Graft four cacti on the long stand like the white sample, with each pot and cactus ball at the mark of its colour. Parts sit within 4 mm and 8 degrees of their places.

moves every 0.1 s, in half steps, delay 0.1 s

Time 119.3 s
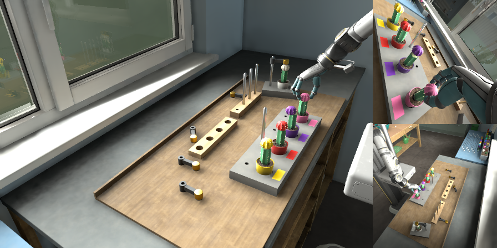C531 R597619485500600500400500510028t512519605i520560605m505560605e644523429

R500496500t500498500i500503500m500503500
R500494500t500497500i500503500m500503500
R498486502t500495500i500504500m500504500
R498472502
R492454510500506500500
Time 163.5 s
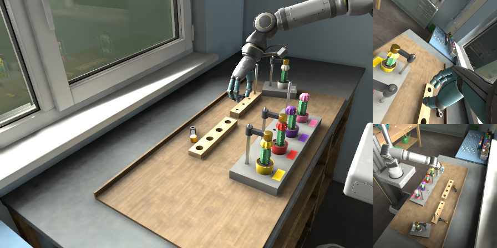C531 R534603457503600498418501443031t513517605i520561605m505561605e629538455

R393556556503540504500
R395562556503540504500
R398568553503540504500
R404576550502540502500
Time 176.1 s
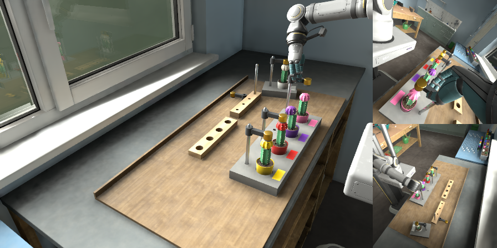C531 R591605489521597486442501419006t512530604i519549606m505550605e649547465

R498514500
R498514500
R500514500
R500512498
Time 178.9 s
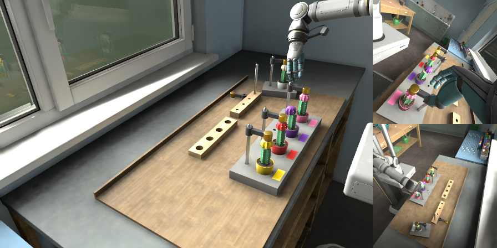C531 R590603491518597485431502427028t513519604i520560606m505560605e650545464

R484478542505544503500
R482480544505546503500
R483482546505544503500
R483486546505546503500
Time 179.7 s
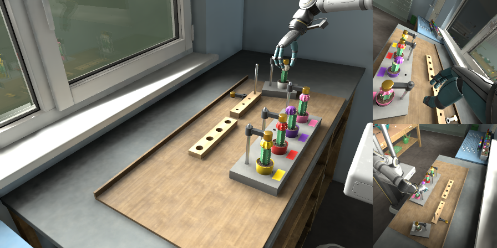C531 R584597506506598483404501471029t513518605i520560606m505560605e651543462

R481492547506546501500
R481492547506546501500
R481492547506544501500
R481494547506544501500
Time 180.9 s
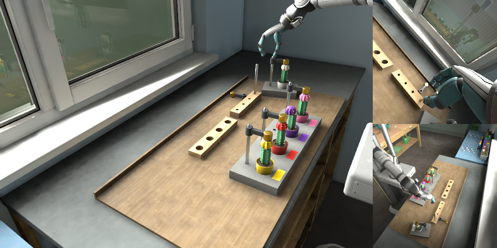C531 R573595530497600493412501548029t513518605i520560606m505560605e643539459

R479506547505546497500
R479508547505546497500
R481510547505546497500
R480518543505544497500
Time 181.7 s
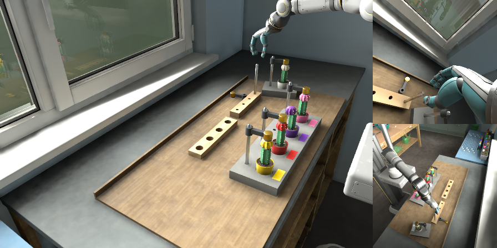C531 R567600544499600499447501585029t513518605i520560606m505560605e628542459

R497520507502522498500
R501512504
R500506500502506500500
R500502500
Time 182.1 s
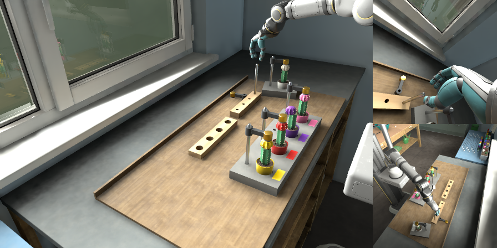C531 R567603546500600500458500591029t513518605i520560606m505560605e623544459

hold
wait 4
R502502498
hold
hold
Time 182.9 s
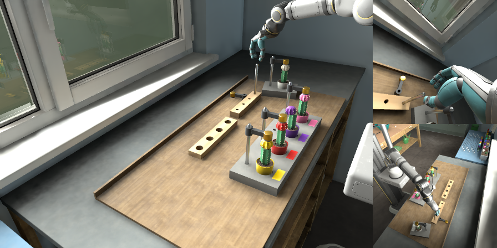C531 R567604546500600501458499591029t513518605i520560606m505560605e623543458

hold
hold
R500520500498500500500t500506500i500494500m500495500
R500542500e503512514
R500564502i500493500m500495500
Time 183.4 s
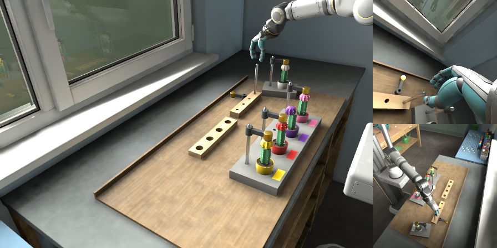C531 R567604545500600501458500591027t513519605i520559606m505560605e623543458

R500568502t500505500m500495500
R500558500t500503499i499497499m500498499
R500544500t500501500i500499500m500498500
R500524500t500501500i500498500
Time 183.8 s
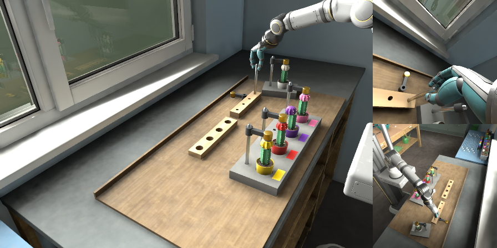C531 R567615546500600500458500591014t513526604i520552606m505553605e623546461

Rt500505499i500497499m500498500
Rt500501500i500499500m500499500
Rt500501500i500497500m500498500
Rt500502500i500496500m500496500
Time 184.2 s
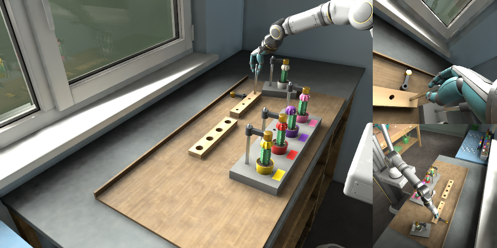C531 R567618545500600500458500591010t513528604i520550605m505552605e622547461

Rt500503500i500495500m500496500
Rt500503500i500495500m500495500
Rt500503500i500495500m500495500
Rt500499500i500499500m500495500
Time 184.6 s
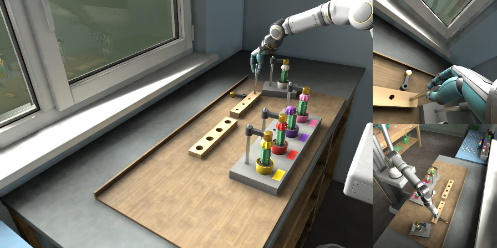C531 R567618545500600500458500591005t513530604i520546606m505548605e622547461

Rt500503499i499498499m500500499
Rt501508497i499497498m500499498
Rt500506498i499498499m500501499
Rm500498499
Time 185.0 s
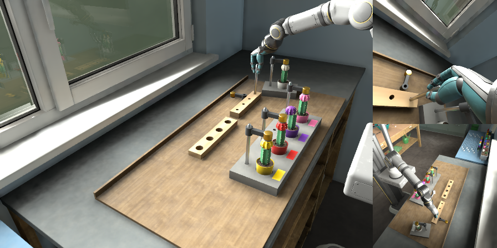C531 R567618545500600500458500591003t513530604i520545605m505547605e622547461

Rt500504499i499497499
hold
hold
R500480500
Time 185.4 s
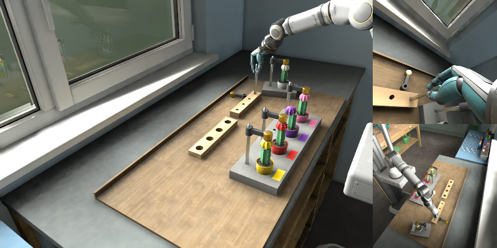C531 R567618545500600500458500591003t513530604i520545605m505547605e622547461

R500460498500502500500
R500434490500508500500i500498499
R499422474500516500500
R501430443500526500500t501504499
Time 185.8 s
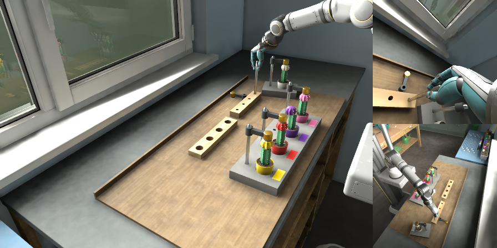C531 R567613545500600500459500591003t513530604i520545605m505547605e623545460

R504446416500536498500
R504464395500542498500
R504476385500546500500
R505486383500546500500
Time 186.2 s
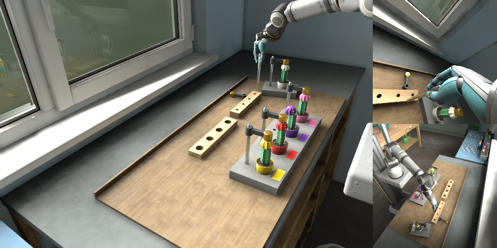C531 R567603533500600500476500597003t513530604i521545605m505547605e621535448

R505490383500546500500
R505494383500546498500
R503496381500546498500
R503498381500546498500
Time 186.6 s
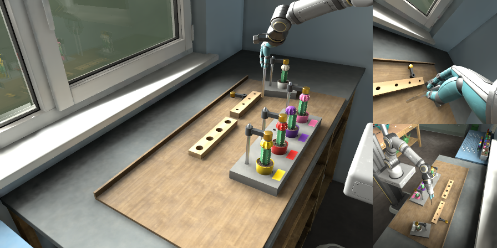C531 R568601514500600500502500600003t513530604i521545605m505547605e621528434

R503500381498546498500
R503504383498546500500
R503506383500546498500
R502508389500544498500
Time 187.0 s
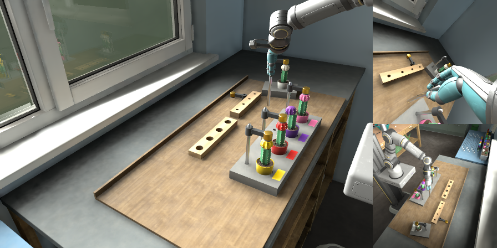C531 R569601494500600500528500596003t513530604i521545605m505547605e623525426

R502510400500540498500
R502514416498534498500
R503518434498526498500
R502520457498518498500
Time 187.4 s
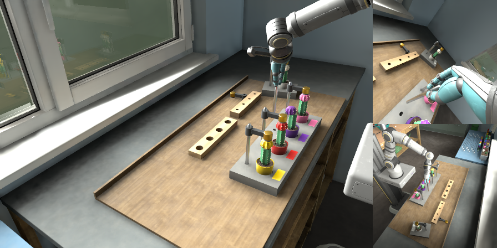C531 R569603477500600500550500587003t513530604i521545605m505547605e623524422

R501522475500512500500
R500520490
R500518498
R500514500
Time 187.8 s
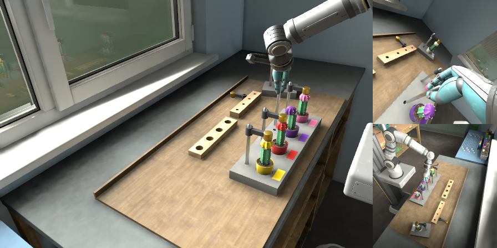C531 R569606471500600500558500582003t513530604i521545605m505547605e622525421

R500512502
hold
hold
hold
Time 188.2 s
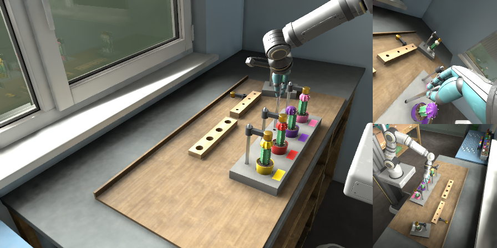C531 R569609471500600500558500582003t513530604i521545605m505547605e621525421

hold
hold
hold
R500498502
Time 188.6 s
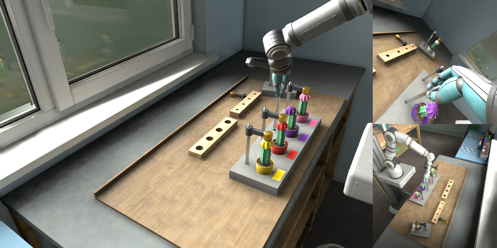C531 R569609471500600500558500582003t513530604i521545605m505547605e621525422

hold
hold
R500504502
R501508504
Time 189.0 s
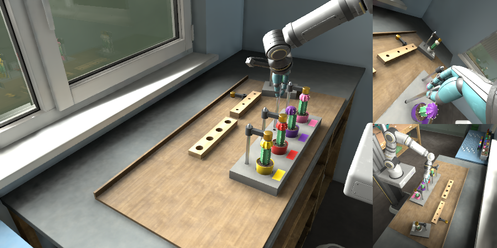C531 R569609471500600500558500582003t513530604i521545605m505547605e621525422

R501510504
R500508502
hold
R500504500
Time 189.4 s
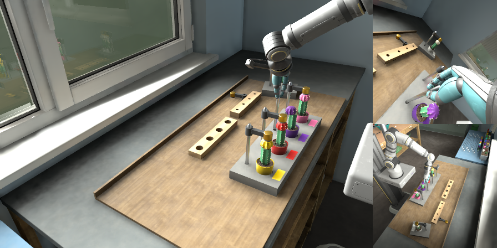C531 R569610471500600500558500582003t513530604i521545605m505547605e620526422

hold
R500504502
R500504502
hold
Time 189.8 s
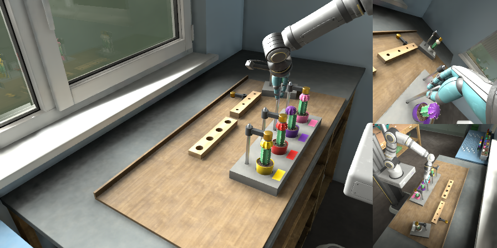C531 R569611471500600500558500582003t513530604i521545605m505547605e620526422

hold
hold
hold
hold
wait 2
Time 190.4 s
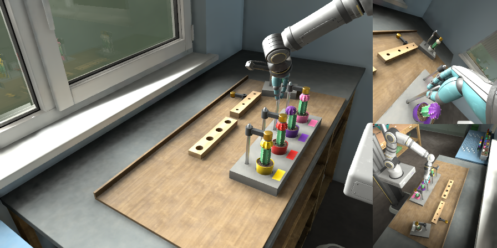C531 R569611471500600500558500582003t513530604i521545605m505547605e620526422

R500504500
R500508498
R500518498
R500524500
R500524500
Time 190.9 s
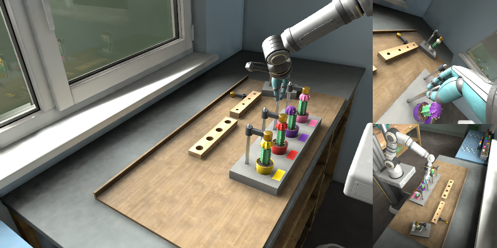C531 R569613471500600500558500582003t513530604i521545605m505547605e619526422

R500520502
hold
hold
hold
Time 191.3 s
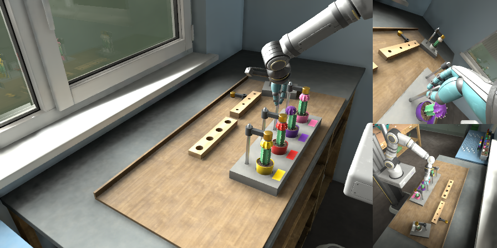C531 R569616471500600500558500582002t513530604i520545605m505547605e617527423

Ri499499500
Rt500501500i500499500m500499500
Rt500499500i500501500m500501500
R500496500t500498500m500502500
R500480500t500498500i500502500m500503500
R500462502t500501500i500500499m500499500
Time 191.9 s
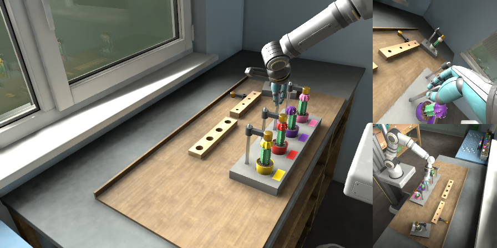C531 R569616471500600500558500582005t513529604i521546605m505547605e617527423

R498438511t500498500i500503500m500502500
R497424525500500502500t500492500i500511500m500509500
R487440558503500505500t500487500i500515500m500513500
R480466592506500509500t500491500i500512500
